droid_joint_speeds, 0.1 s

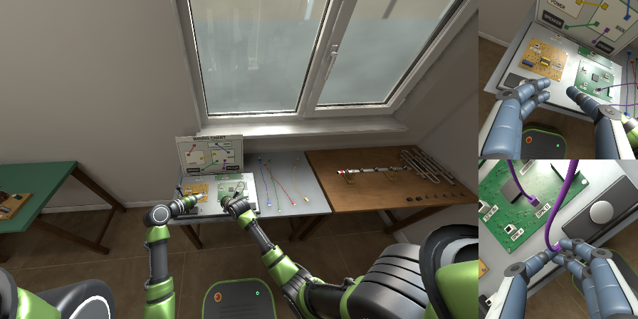R joints -30 0 94 7 -47 146, 517 6 814, 30 -10 -95, -57 -82 -9, 0, tips 0 -9 144, 12 9 145, -12 -4 142. L joints 9 -14 124 51 -72 85, 511 190 955, 62 -5 -79, 22 -95 23, 24, tips 0 21 145, 12 -20 147, -12 -20 147. Torso joints 664. Base. Camera 109 -4 1668, 67 -5 -74, -7 -100 0

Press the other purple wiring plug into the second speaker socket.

[-0.04, 0.02, 0.05, -0.17, -0.06, 0.19, 1.00, 0.000, -0.106, 0.069, 0.000, 0.139, 0.109, 0.000, 0.050, 0.041, 0.00, 0.00, 0.00, 0.00, 0.00, 0.00, 0.81, 0.000, 0.000, 0.000, 0.000, 0.000, 0.000, 0.000, 0.000, 0.000, 0.000, 0.000, 0.000, 0.00]
